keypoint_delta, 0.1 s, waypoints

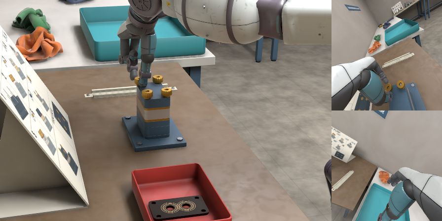R 57 140 1795, 0 100 0, -99 0 -13, 119, tips 21 -14 152, 30 130 154, 6 130 155. L -62 451 1225, 0 100 0, 49 0 -87, 16, tips 22 -32 154, 23 -83 155, 9 -54 89. Camera 585, 0 40 92, 100 -1 0

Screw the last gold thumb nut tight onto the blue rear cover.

R500500500501500501501501500 L500496500502500496498500504t500502500i500498500m499500504
